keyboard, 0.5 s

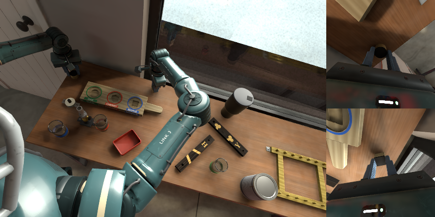R 66 754 496, 1 100 -1, -31 1 95, 27. L -325 753 542, 0 100 -1, -95 0 -30, 34. Base. Camera 783, 12 89 45, 99 -14 0

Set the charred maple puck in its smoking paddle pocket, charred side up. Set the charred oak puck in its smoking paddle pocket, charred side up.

R> a2 r25 s2 q1 x4 L> d6 r30 s6 x4
